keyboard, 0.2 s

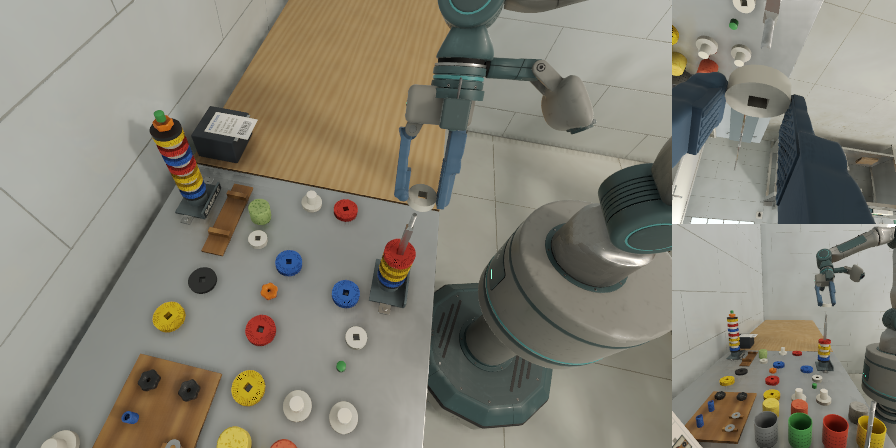R 161 401 316, -3 82 -58, 98 -10 -20, 40. Camera 714, 3 83 55, 100 -4 0

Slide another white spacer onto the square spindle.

> a1 f14 x14
